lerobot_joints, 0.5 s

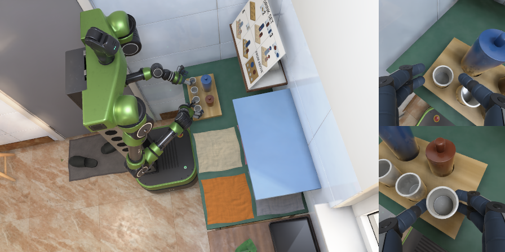R joints -35 -26 122 44 -63 69, 335 40 63, 53 35 -77, 54 -84 0, 39, tips 0 -27 145, 12 28 146, -12 28 146. L joints 7 -50 138 36 -42 80, 322 245 107, 58 34 -74, 50 -86 0, 53, tips 0 35 145, 12 -35 146, -12 -35 146. Torso joints 609. Base. Camera 382 -832 1825, -6 40 -91, 98 -16 -13
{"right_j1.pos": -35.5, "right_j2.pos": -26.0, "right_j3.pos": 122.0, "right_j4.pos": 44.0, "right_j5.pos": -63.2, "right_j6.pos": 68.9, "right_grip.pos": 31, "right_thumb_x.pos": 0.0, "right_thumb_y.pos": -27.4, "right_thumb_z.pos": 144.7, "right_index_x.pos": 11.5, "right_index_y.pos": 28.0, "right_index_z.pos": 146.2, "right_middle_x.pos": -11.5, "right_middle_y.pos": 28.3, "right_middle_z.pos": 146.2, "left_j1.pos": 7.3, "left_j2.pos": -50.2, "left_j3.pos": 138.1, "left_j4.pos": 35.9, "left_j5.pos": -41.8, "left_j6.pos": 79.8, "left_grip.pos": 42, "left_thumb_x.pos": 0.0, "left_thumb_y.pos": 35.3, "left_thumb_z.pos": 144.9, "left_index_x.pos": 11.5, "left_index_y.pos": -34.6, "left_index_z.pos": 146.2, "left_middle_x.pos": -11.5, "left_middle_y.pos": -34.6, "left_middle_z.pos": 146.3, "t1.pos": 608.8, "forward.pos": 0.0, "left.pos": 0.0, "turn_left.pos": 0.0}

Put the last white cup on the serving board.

{"right_j1.pos": -35.6, "right_j2.pos": -25.8, "right_j3.pos": 120.8, "right_j4.pos": 43.8, "right_j5.pos": -63.0, "right_j6.pos": 68.8, "right_grip.pos": 19, "right_thumb_x.pos": 0.0, "right_thumb_y.pos": -13.1, "right_thumb_z.pos": 140.8, "right_index_x.pos": 11.5, "right_index_y.pos": 16.3, "right_index_z.pos": 143.3, "right_middle_x.pos": -11.5, "right_middle_y.pos": 15.5, "right_middle_z.pos": 143.3, "left_j1.pos": 7.3, "left_j2.pos": -50.2, "left_j3.pos": 138.1, "left_j4.pos": 35.9, "left_j5.pos": -41.7, "left_j6.pos": 79.8, "left_grip.pos": 42, "left_thumb_x.pos": 0.0, "left_thumb_y.pos": 34.9, "left_thumb_z.pos": 145.1, "left_index_x.pos": 11.5, "left_index_y.pos": -34.9, "left_index_z.pos": 146.3, "left_middle_x.pos": -11.5, "left_middle_y.pos": -34.5, "left_middle_z.pos": 146.4, "t1.pos": 608.8, "forward.pos": -0.2, "left.pos": -0.2, "turn_left.pos": 0.0}
